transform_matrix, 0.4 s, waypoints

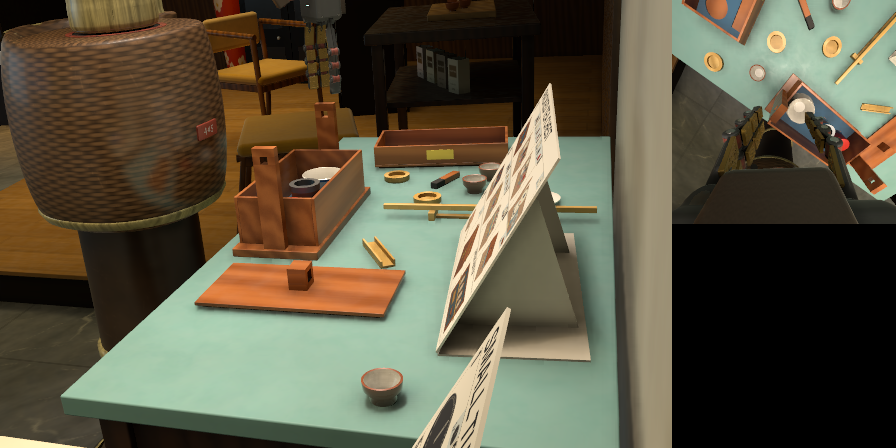R 331 247 1024, -1 -1 -100, 75 -66 0, 68. Base. Camera 1029 -1159 1313, -42 84 -35, 90 42 -9
matrix: 0.657 0.754 -0.006 0.331 0.754 -0.657 -0.006 0.247 -0.008 -0.001 -1.000 1.024; gripper: 0.068
base: 0.000 0.000 0.000

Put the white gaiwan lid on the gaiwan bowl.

matrix: 0.658 0.753 -0.005 0.346 0.753 -0.658 -0.010 0.249 -0.011 0.002 -1.000 1.048; gripper: 0.038
